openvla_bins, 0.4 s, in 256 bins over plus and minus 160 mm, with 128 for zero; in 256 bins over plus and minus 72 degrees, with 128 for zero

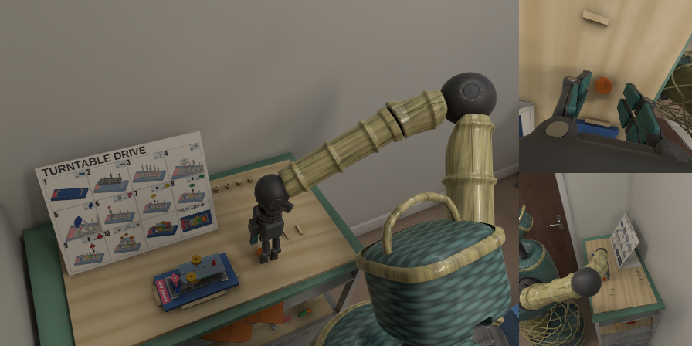R 12 207 1199, -8 70 71, 41 67 -62, 56. Camera 1059, 8 -70 -71

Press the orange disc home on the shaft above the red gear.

126 136 140 128 127 127 93
